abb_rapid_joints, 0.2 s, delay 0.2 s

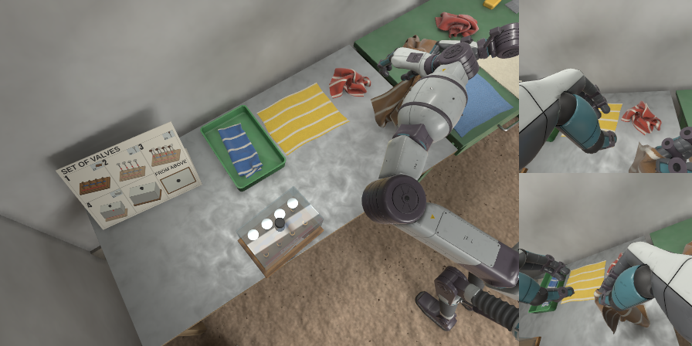R joints 144 58 -98 112 88 -38 98, 784 -83 288, 3 86 -51, 95 -18 -25, 0, tips 21 52 154, 27 65 155, 6 61 155. L joints 149 31 -94 102 65 -85 100, 829 18 317, 23 -17 -96, -90 -42 -14, 38, tips 21 -29 153, 30 -87 155, 6 -87 155. Torso joints 290. Base. Camera 415 822 1268, 37 -20 -91, -58 -81 -6
T_ROB_R: MoveAbsJ [143.8,57.6,-98.1,111.6,88.5,-38.2,98.2], vmax, fine, tool0;
T_ROB_R: g_MoveTo 0.0;
T_ROB_R: Set_thumb [20.7,51.5,153.8];
T_ROB_R: Set_index [27.4,65.3,155.4];
T_ROB_R: Set_middle [6.0,61.3,154.6];
T_ROB_L: MoveAbsJ [148.9,31.5,-93.6,102.2,64.6,-85.4,100.0], vmax, fine, tool0;
T_ROB_L: g_MoveTo 37.7;
T_ROB_L: Set_thumb [21.5,-28.9,153.2];
T_ROB_L: Set_index [29.6,-87.0,154.6];
T_ROB_L: Set_middle [5.7,-86.8,154.5];
Set_torso [290.1];
Set_base [0.0,0.0,0.0];

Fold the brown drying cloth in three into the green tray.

T_ROB_R: MoveAbsJ [146.3,55.2,-96.1,108.4,93.9,-44.4,86.3], vmax, fine, tool0;
T_ROB_R: Set_thumb [25.5,84.1,139.3];
T_ROB_R: Set_index [28.8,43.1,145.7];
T_ROB_R: Set_middle [6.8,51.4,149.2];
T_ROB_L: MoveAbsJ [144.9,41.7,-89.3,107.2,68.4,-73.5,94.5], vmax, fine, tool0;
T_ROB_L: g_MoveTo 37.8;
T_ROB_L: Set_thumb [21.7,-29.3,153.8];
T_ROB_L: Set_index [29.6,-87.2,154.7];
T_ROB_L: Set_middle [6.4,-87.6,154.3];
Set_base [0.1,-0.1,0.0];
